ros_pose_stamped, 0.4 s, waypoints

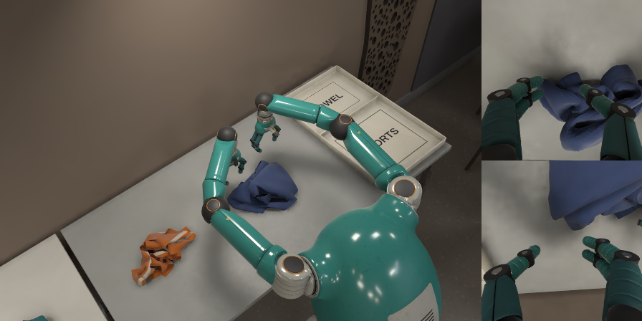R 658 -100 927, 1 0 -100, -1 100 0, 65, tips 0 -42 145, 12 40 146, -12 40 146. L 629 89 892, 0 -1 -100, 4 -100 1, 57, tips 0 37 146, 12 -36 147, -12 -36 147. Base. Camera -383 630 2367, 55 -32 -77, -57 -82 -7
right_pose: {position: {x: 0.6583, y: -0.0996, z: 0.9269}, orientation: {x: -0.004, y: 1.000, z: 0.001, w: 0.003}}
right_gripper: {position: 0.0648}
right_thumb: {thumb_x: 0.0000, thumb_y: -0.0422, thumb_z: 0.1452}
right_index: {index_x: 0.0115, index_y: 0.0397, index_z: 0.1463}
right_middle: {middle_x: -0.0115, middle_y: 0.0397, middle_z: 0.1463}
left_pose: {position: {x: 0.6295, y: 0.0894, z: 0.8920}, orientation: {x: 1.000, y: 0.021, z: 0.002, w: 0.003}}
left_gripper: {position: 0.0567}
left_thumb: {thumb_x: 0.0000, thumb_y: 0.0374, thumb_z: 0.1458}
left_index: {index_x: 0.0115, index_y: -0.0364, index_z: 0.1470}
left_middle: {middle_x: -0.0115, middle_y: -0.0364, middle_z: 0.1470}
base: {forward: 0.0000, left: 0.0000, turn_left: 0.000}

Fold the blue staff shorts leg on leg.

right_pose: {position: {x: 0.6583, y: -0.0996, z: 0.9269}, orientation: {x: 0.001, y: 1.000, z: 0.000, w: 0.000}}
right_gripper: {position: 0.0696}
right_thumb: {thumb_x: 0.0000, thumb_y: -0.0439, thumb_z: 0.1455}
right_index: {index_x: 0.0115, index_y: 0.0429, index_z: 0.1464}
right_middle: {middle_x: -0.0115, middle_y: 0.0429, middle_z: 0.1464}
left_pose: {position: {x: 0.6230, y: 0.0704, z: 0.8609}, orientation: {x: 0.994, y: 0.110, z: -0.002, w: 0.003}}
left_gripper: {position: 0.0443}
left_thumb: {thumb_x: 0.0000, thumb_y: 0.0278, thumb_z: 0.1444}
left_index: {index_x: 0.0115, index_y: -0.0288, index_z: 0.1461}
left_middle: {middle_x: -0.0115, middle_y: -0.0288, middle_z: 0.1461}
base: {forward: -0.0001, left: -0.0003, turn_left: 0.000}
